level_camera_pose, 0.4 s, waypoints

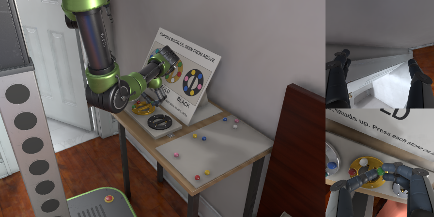R -50 710 1139, 0 100 0, 87 0 -49, 9, tips 0 -13 129, 12 13 130, -12 12 130. L -303 490 1813, 9 66 75, 16 73 -66, 126, tips 0 75 145, 12 -74 147, -12 -74 147. Base. Camera 749, 0 54 84, 100 1 0
R488678535500600500587500451009t500500500i500500500m500500500 L424623703509566575516573434126t500500500i500500500m500500500 B500500500

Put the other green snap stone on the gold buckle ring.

R488681535500600500587500450006t500502499i500499500m500499500 L424623703508566575515573434126
